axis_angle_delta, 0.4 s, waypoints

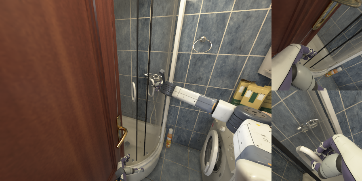R 713 -508 1165, 87 25 -43, 28 -96 1, 2, tips 16 42 121, 20 58 124, 4 61 124, -13 63 122, -28 58 109. L 451 -210 860, 14 -92 -37, -95 -23 20, 96, tips 15 12 123, 21 -106 124, 4 -106 125, -13 -107 122, -28 -104 102. Head -29 26. Camera 133 -46 1482, 79 -43 -44, -48 -88 0

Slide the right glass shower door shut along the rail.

right position: -1.0 6.4 0.1; rotation: 0.70 0.05 0.71 0.5; gripper: 0.0; thumb: 0.2 1.9 -0.9; index: 0.0 -1.6 -0.7; middle: 0.1 -0.8 -0.3; ring: 0.1 -0.5 -0.2; little: 0.0 0.1 0.0
left position: -0.1 0.0 0.1; rotation: -0.60 -0.80 0.11 0.1; thumb: 0.0 0.0 0.0; index: 0.0 0.0 0.0; middle: 0.0 0.0 0.0
